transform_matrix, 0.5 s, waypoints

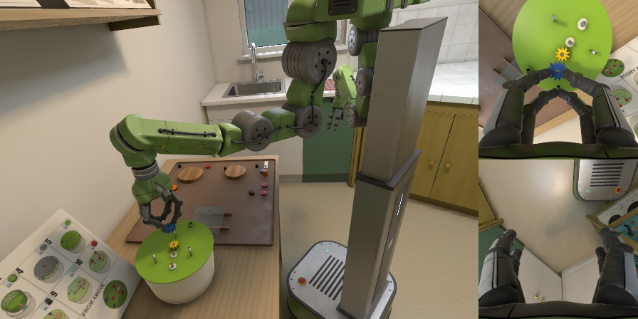R 251 -384 86, 0 0 -100, 0 100 0, 126, tips 18 -74 147, 18 74 147, -18 74 147, -18 -74 147. L 221 674 192, 0 -1 -100, 5 100 -1, 17, tips 18 13 147, 18 -19 147, -18 -6 146, -18 6 146. Base. Camera -328 855 647, 66 -57 -49, -70 -71 -12
right matrix: -1.000 0.000 0.000 0.251 0.000 1.000 0.000 -0.384 0.000 0.000 -1.000 0.086; gripper: 0.126; thumb: 0.018 -0.074 0.147; index: 0.018 0.074 0.147; middle: -0.018 0.074 0.147; ring: -0.018 -0.074 0.147
left matrix: -0.999 0.052 0.000 0.221 0.052 0.999 -0.007 0.674 0.000 -0.007 -1.000 0.192; gripper: 0.017; thumb: 0.018 0.013 0.147; index: 0.018 -0.019 0.147; middle: -0.018 -0.006 0.146; ring: -0.018 0.006 0.146
base: 0.000 0.000 0.000

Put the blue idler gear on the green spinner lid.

right matrix: -1.000 0.000 -0.001 0.251 0.000 1.000 0.000 -0.384 0.001 0.000 -1.000 0.086
left matrix: -0.995 0.100 0.004 0.200 0.100 0.995 0.000 0.697 -0.004 0.000 -1.000 0.173; gripper: 0.002; thumb: 0.018 0.004 0.143; index: 0.018 -0.004 0.142; middle: -0.018 0.006 0.141; ring: -0.018 -0.006 0.140
